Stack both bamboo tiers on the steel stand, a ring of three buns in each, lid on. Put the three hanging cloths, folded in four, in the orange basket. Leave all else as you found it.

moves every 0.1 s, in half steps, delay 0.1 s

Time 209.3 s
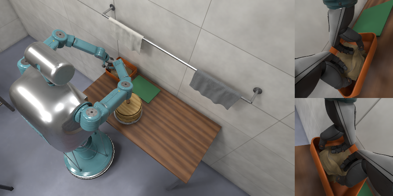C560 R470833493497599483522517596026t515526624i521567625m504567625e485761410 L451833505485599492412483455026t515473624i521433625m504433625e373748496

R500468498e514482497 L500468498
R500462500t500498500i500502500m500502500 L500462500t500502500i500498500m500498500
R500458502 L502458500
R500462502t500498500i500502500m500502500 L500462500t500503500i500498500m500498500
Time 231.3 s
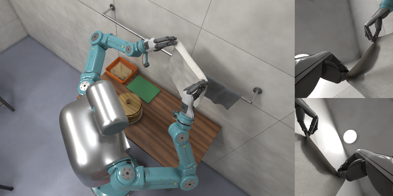C560 R567660357572471563453413514000t515540625i522547625m504547626e564755287 L541660411597476508515581557000t513459624i522452625m504454625e448719466

hold
hold
hold
hold
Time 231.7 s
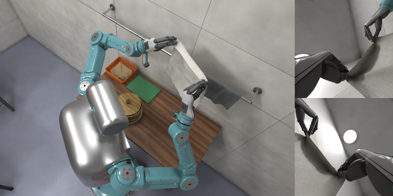C560 R567660357572471563453413514000t515540625i522547625m504547626e564755287 L541660411597476508515581557000t513459624i522452625m504454625e448719466

hold
hold
hold
hold
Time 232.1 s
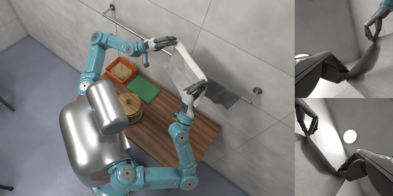C560 R567660357572471563453413514000t515540625i522547625m504547626e564755287 L541660411597476508515581557000t513459624i522452625m504454625e448719466

hold
hold
hold
hold
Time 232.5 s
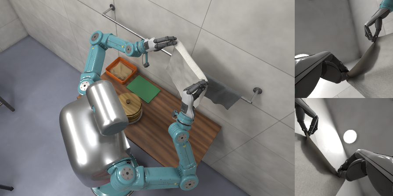C560 R567660357572471563453413514000t515540625i522547625m504547626e564755287 L541660411597476508515581557000t513459624i522452625m504454625e448719466

R514510497496500506500 L510512495496498506500
R530524496491500511500 L523524491493496510500
R546536491487498517500 L535536486489492517500
R556546491483498521500 L541546483485490521500
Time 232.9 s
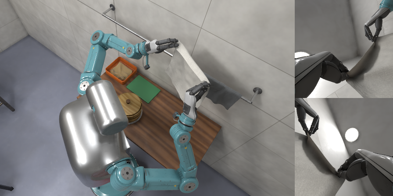C560 R572665357573480565459411519000t515540625i522547625m504547626e564755282 L546665409598484511508584553000t513459624i522452625m504454625e451717465

R556552491481498523500 L539552484483490523500
R552554493481498523500 L535556484483492523500
R548556495481498523500 L531558484485490525500e527482490
R544558495481498523500 L527558486485490525500e527482488
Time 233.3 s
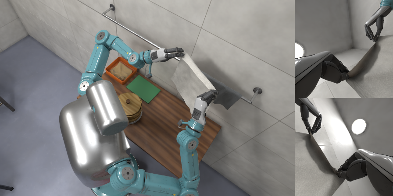C560 R585679355573504568476408532000t515540625i522547625m504547626e563755270 L554679406598505520487590542000t513458624i522452625m503453626e458714463

R538560496481498523500 L521560487483490523500e529488488
R534562498483498523500 L517564487483490523500e531496490
R532566500483498523500 L515566487485490523500e531498490
R530570500481498523500 L513568487485492523500e531500488
